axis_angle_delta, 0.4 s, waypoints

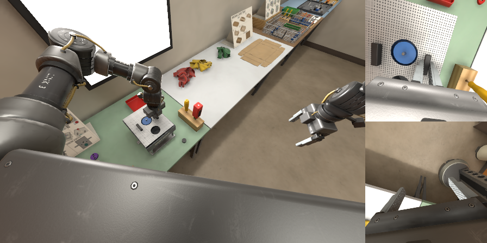R 419 -439 1127, 0 0 -100, -100 6 0, 110. L 496 229 992, 12 17 -98, 79 -61 -1, 14. Base. Camera 118 10 1596, 51 7 -86, 15 -99 0

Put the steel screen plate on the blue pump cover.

right position: 0.0 0.0 0.0
left position: 0.0 0.0 -1.5; rotation: 0.93 0.35 -0.07 0.2; gripper: 0.0
base: 0.0 0.0 0.0
